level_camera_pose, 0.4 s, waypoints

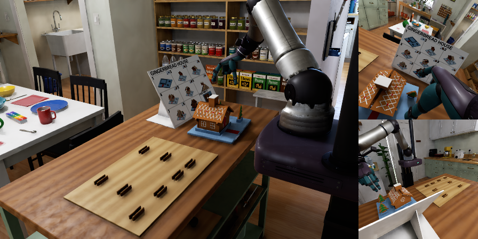R 196 414 1339, -15 96 -23, -80 2 61, 96, tips 15 -12 123, 24 106 124, 7 106 126, -9 40 66, -21 39 60. Base. Camera 629, -2 41 91, 100 4 0
R549604585485596477420502561096t500500500i500500500m500500500r500500500l500500500 B500500500

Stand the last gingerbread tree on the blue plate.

R550600583485596476420503560096i500501500r500500499l500501499
